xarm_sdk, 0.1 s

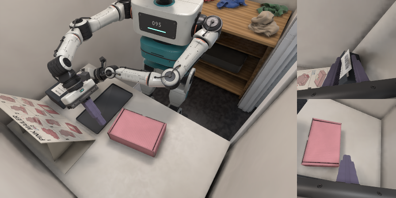R 650 7 181, 15 58 -80, 99 -2 17, 0. L 480 -356 90, 35 -88 -33, -57 8 -82, 32. Base. Camera 859 360 800, -51 -31 -80, -48 88 -3
right.set_servo_cartesian([650.4, 7.0, 180.6, 168.2, -35.0, 95.5])
right.set_gripper_position(0)
left.set_servo_cartesian([480.4, -356.4, 90.0, -111.7, -28.1, -147.9])
left.set_gripper_position(212)
base.move(0.0, 0.0, 0.0)

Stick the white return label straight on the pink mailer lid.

right.set_servo_cartesian([650.3, 6.9, 180.6, 168.1, -35.1, 95.5])
right.set_gripper_position(7)
left.set_servo_cartesian([482.6, -356.7, 90.2, -111.8, -28.1, -147.8])
base.move(0.2, 0.0, 0.0)
